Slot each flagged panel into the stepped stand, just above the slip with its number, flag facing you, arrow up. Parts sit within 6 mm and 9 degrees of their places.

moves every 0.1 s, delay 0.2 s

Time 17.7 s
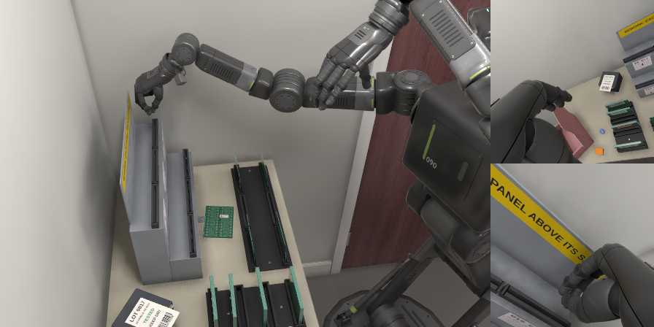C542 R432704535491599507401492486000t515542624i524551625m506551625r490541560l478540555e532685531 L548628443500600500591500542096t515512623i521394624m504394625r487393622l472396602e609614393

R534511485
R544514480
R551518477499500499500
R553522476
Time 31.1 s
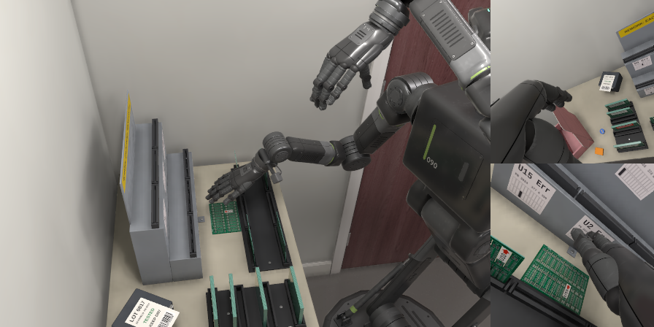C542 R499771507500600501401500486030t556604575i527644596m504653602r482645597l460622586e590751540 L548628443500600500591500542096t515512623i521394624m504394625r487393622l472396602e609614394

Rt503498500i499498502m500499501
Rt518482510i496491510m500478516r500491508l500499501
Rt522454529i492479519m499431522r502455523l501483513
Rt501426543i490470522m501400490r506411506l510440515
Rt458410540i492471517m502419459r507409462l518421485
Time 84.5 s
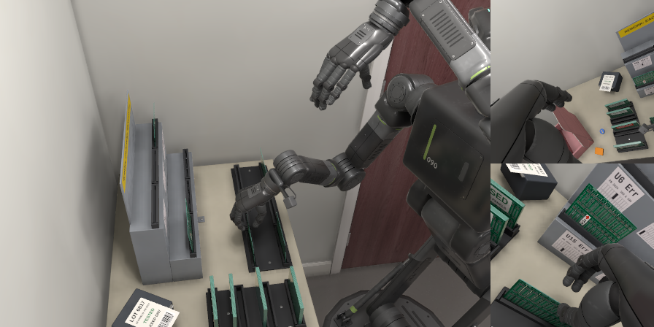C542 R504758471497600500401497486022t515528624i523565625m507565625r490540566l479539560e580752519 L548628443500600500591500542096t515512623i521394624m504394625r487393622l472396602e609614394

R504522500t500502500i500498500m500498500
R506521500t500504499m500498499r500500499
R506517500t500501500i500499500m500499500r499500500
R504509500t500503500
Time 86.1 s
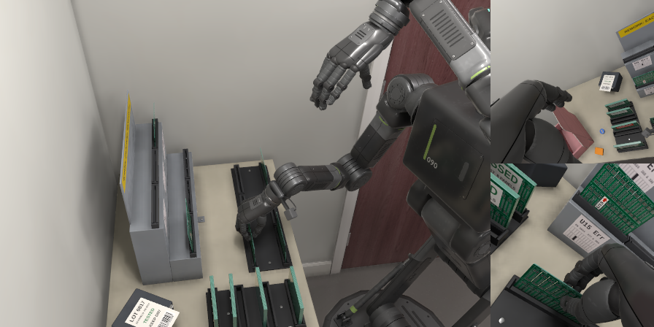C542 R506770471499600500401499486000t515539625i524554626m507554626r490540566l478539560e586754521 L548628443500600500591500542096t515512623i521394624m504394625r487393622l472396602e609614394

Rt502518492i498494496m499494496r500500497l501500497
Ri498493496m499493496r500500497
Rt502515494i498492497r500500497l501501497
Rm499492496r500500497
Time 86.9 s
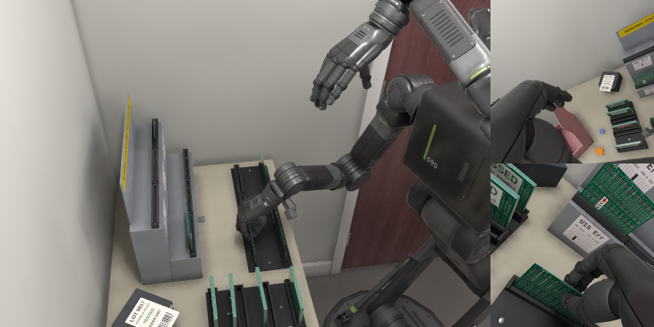C542 R506769471499600500401499486000t515542624i524553625m505553625r490540560l479540555e586754521 L548628443500600500591500542096t515512623i521394624m504394625r487393622l472396602e609614394

R487470517
R477469528501500500500
R471471537r499501499l500501499
R468473542502500501500
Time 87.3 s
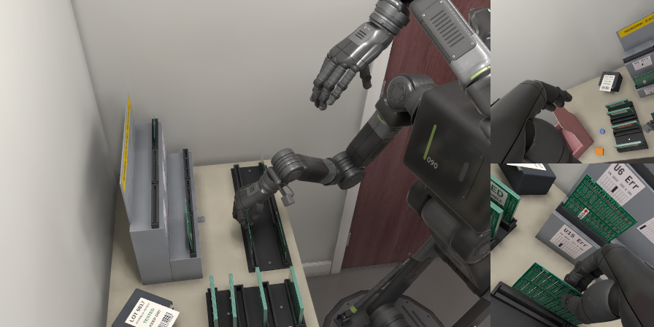C542 R502758475499600500401499486000t515542624i524553625m505553625r491541557l479540552e580752521 L548628443500600500591500542096t515512623i521394624m504394625r487393622l472396602e609614394

R466476544502500502500
R466478544502500502500t501515494r500501499l500501499
R466479544502500502500
R466480544502500502500
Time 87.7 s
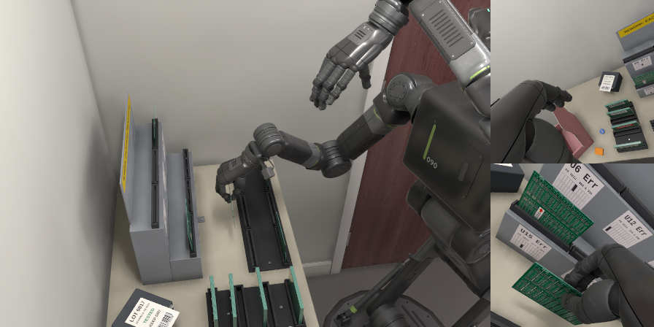C542 R489749492497600502401498486000t515542624i524553625m505553625r490541557l478541552e570746527 L548628444500600500591500542096t515512623i521394624m504394625r487393622l472396602e609614394

R465481545503500502500
R466483544503501503500
R465484545
R465486545502500502500
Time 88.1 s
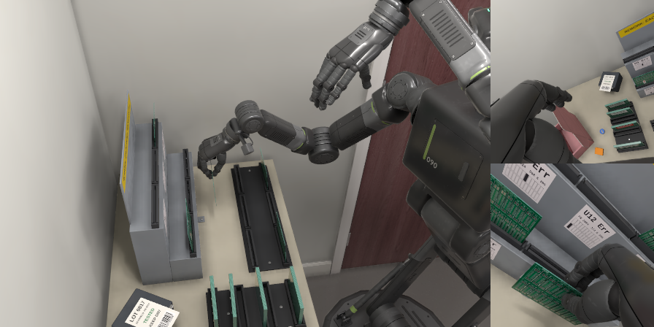C542 R475742510496600505401496485000t515542624i524553625m505553625r490542556l478542551e562738535 L548628443500600500591500542096t515512623i521394624m504394625r487393622l472396602e609614394

R466488545
R467491544501500502500
R471495538
R480502527
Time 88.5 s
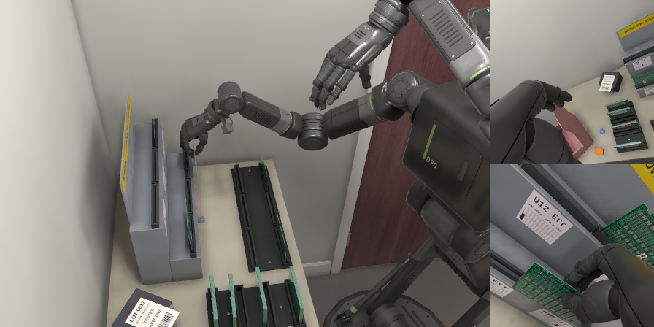C542 R461737528494600507401495486000t515542624i524553625m505553625r490542556l478542551e555729541 L548628443500600500591500542096t515512623i521394624m504394625r487393622l472396602e609614394

R489505515501500501500
R496503506
hold
hold
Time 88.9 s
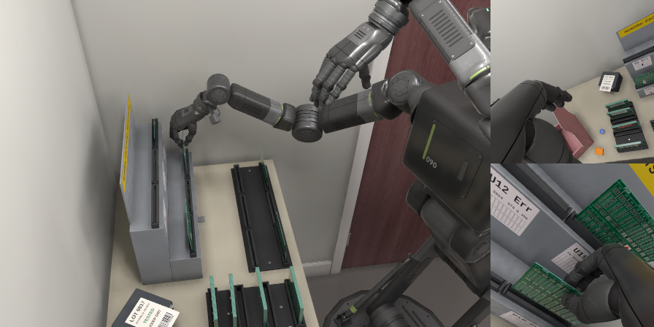C542 R453738538493599507401494486000t515542624i524553625m505553625r490542556l478542551e551723543 L548628443500600500591500542096t515512623i521394624m504394625r487393622l472396602e609614393

Ri498491496r500501500
R502499499
R503502500500499502500
R504504500500499503500
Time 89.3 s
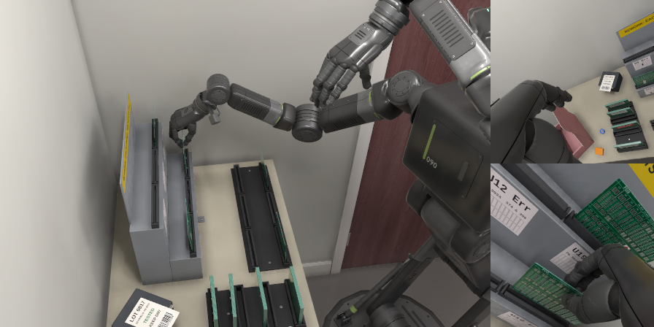C542 R453738538492599508401494486000t515542624i524553625m505553625r490543556l478542551e551723543 L548628443500600500591500542096t515512623i521394624m504394625r487393622l472396602e609614393

R504506500
R503507500
R502508499
R501507499
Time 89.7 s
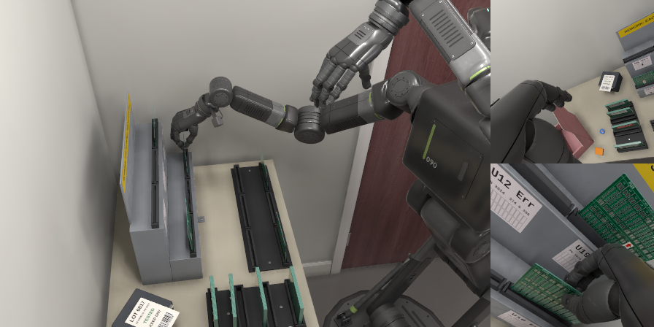C542 R454740538490599508402491485000t514542624i524553625m505553625r490543556l478542551e553725544 L548628443500600500591500542096t515512623i521394624m504394625r487393622l472396602e609614393

R501504497
R502503497
R502503498498500500500
R501505502496500500500
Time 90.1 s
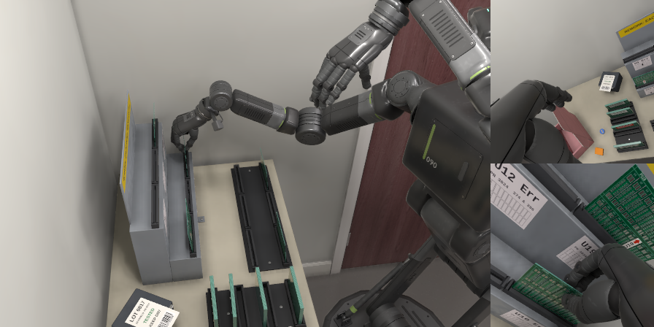C542 R454743538490599508402491485000t514542624i524553625m505553625r490543556l478542551e554726544 L548628443500600500591500542096t515512623i521394624m504394625r487393622l472396602e609614393

R500505505494500499500
R501506506494500499500
R501502504
R501501502498500500500
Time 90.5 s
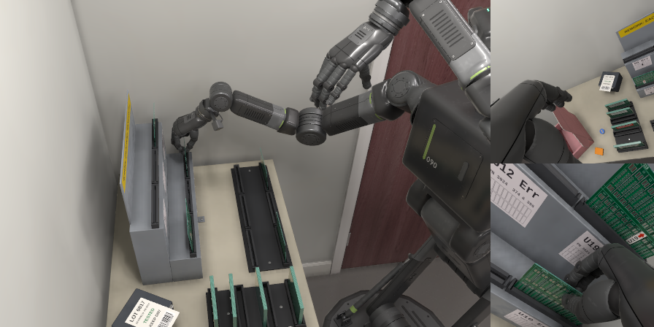C542 R453746539491600502401491485000t514542624i524553625m505553625r490543556l478542551e554727544 L548628443500600500591500542096t515512623i521394624m504394625r487393622l472396602e609614393

R501499500
hold
hold
Rt501507497i499496498m500496498
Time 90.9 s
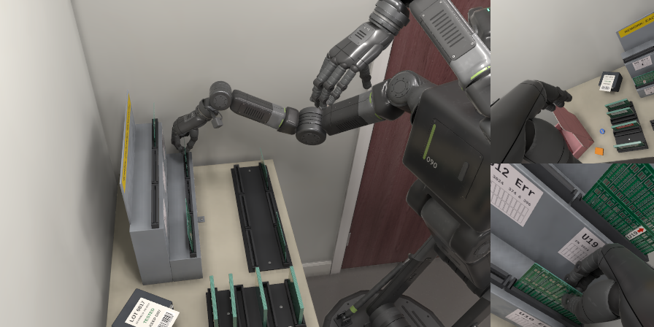C542 R453746540491600499401491486000t514542624i524553625m505553625r490543556l478542551e554727544 L548628443500600500591500542096t515512623i521394624m504394625r487393622l472396602e609614393

Rt499500500i500499500m500499500
Rt500499500i500501500m500501500
Rt500499500i500502500m500502500
Rt500499500i500503500m500503500
Rt500498500i500503500m500503500
Rt500494500i500505500m500506500r500499502l500499503
Ri500505500r500498506
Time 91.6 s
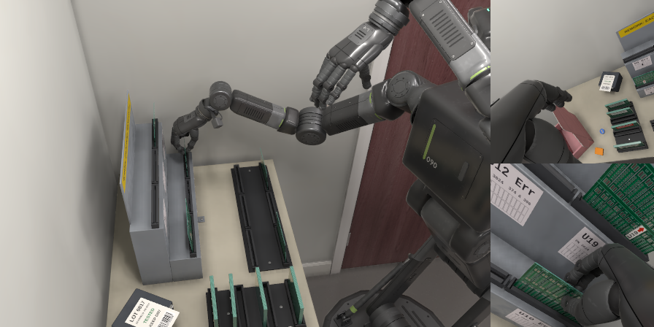C542 R453747540491600499401491486001t514539624i524556625m505556625r490543556l478542551e554727544 L548628443500600500591500542096t515512623i521394624m504394625r487393622l472396602e609614393

Rt501495500m501504500r500499505l501498506
Rr500499503
R502494499t501495500i500505500m501505500r500500502l500500503
R502486499r500500502l500500502
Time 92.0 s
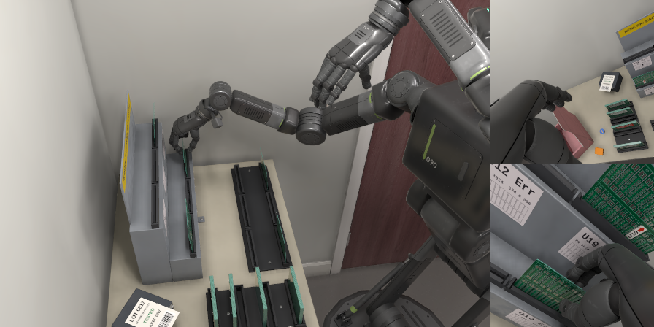C542 R453747540491600499401491486013t515533624i524561625m506561625r490541561l479540556e554727544 L548628443500600500591500542096t515512623i521394624m504394625r487393622l472396602e609614393

R502476500r500500502l500500502
R503470500r500500502
R512471501r500500502
R527478503
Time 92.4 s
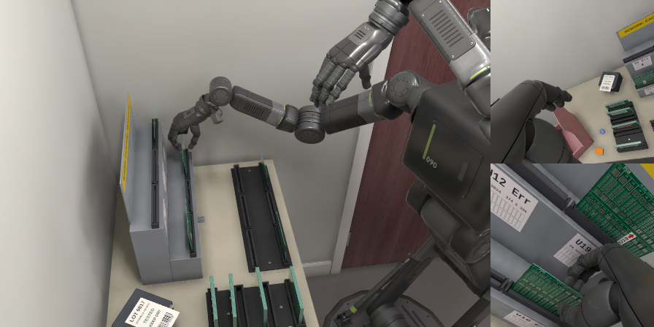C542 R454741540491600499401491486021t515529624i524565625m507566625r490541564l478539559e553726545 L548628443500600500591500542096t515512623i521394624m504394625r487393622l472396602e609614393

R543489506500500499500r500499501
R553499507r500499501
R557508508500500498500
R558514508e542527512
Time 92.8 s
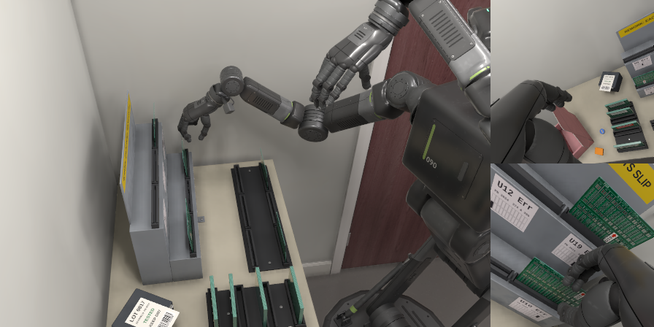C542 R465734541491600500401491486022t515529624i524565625m507566625r490541565l478540559e557727549 L548628443500600500591500542096t515512623i521394624m504394625r487393622l472396602e609614393

R556517508500500497500
R556520507500500497500
R553522507500500497500
R552526507500500497500
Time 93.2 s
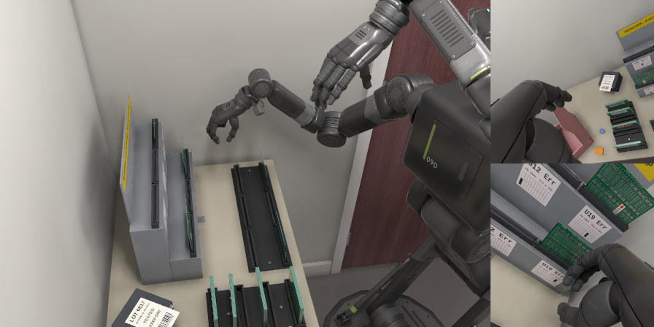C542 R486740544493600500401493486022t515529624i524565625m507566625r490540566l478540559e574738554 L548628443500600500591500542096t515512623i521394624m504394625r487393622l472396602e609615393

R551529507
R548530507500500498500
R540527506
R528521504
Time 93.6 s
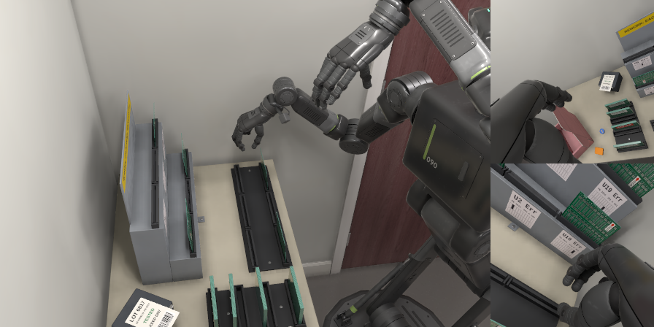C542 R507750547495600500401495486022t515529624i524565625m507566625r490540566l478540559e593746555 L548628443500600500591500542096t515512623i521394624m504394625r487393622l472396602e609615394

R517514501
R507507500
hold
hold
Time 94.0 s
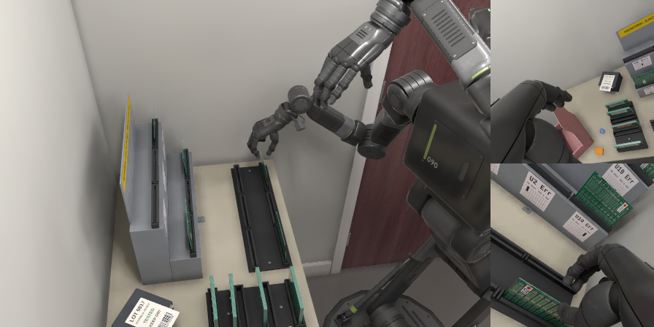C542 R517758549496600499401496486022t515529624i524565625m507566625r490540566l478540559e608749552 L548628444500600500591500542096t515512623i521394624m504394625r487393622l472396602e609615394

hold
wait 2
R500499498
hold
hold
